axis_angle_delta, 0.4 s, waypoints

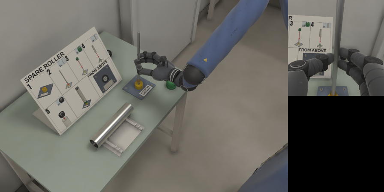R 819 174 188, 94 30 -15, 30 -95 -1, 5, tips 0 -14 176, 15 13 178, -15 14 178. Base. Camera -37 702 1170, 53 -34 -77, -54 -84 0

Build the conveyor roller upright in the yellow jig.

position: 0.1 0.0 -0.9; gripper: 0.0; thumb: 0.0 2.8 -1.5; index: 0.0 -2.3 -1.1; middle: 0.0 -2.2 -1.0
base: 0.0 0.0 0.0
